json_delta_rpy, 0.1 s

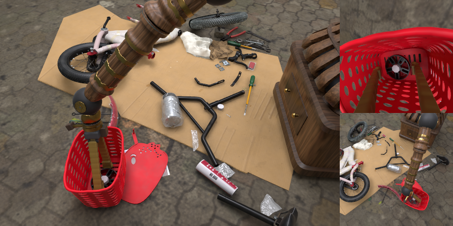R 1034 323 56, -10 35 -93, 3 -94 -35, 120. Camera 759 865 1033, 3 -67 -74, -100 -6 1

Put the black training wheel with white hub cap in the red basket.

{"arm": {"position": {"x": -0.4, "y": 3.2, "z": -0.3}, "rotation": {"roll": -0.1, "pitch": 0.1, "yaw": 0.0}, "grip": 0.70}}
